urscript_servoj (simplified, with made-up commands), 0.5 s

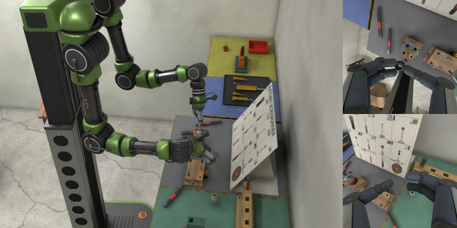R joints 20 -7 111 62 -99 40, 521 -201 1101, 69 32 -64, 42 -91 0, 23, tips 0 -21 130, 12 20 130, -12 20 130. L joints -18 3 109 21 -98 124, 463 92 1060, -3 26 -97, 19 -95 -26, 11, tips 0 15 128, 12 -14 131, -12 -12 131. Torso joints 832. Base. Camera 424 -1361 2223, -4 78 -62, 100 4 -2
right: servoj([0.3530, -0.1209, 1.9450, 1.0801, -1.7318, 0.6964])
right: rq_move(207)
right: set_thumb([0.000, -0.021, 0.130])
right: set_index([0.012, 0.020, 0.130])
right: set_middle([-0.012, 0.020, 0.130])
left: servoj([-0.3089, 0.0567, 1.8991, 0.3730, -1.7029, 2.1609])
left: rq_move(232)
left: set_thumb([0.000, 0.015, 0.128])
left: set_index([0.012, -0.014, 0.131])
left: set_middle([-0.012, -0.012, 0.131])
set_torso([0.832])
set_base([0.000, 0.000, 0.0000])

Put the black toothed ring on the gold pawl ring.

right: servoj([0.3540, -0.1213, 1.9450, 1.0810, -1.7327, 0.6954])
left: servoj([-0.3170, 0.1090, 1.8132, 0.3745, -1.7193, 2.1539])
left: rq_move(255)
left: set_thumb([0.000, 0.014, 0.127])
left: set_index([0.012, -0.011, 0.129])
left: set_middle([-0.012, -0.010, 0.130])
set_base([0.000, 0.000, -0.0003])
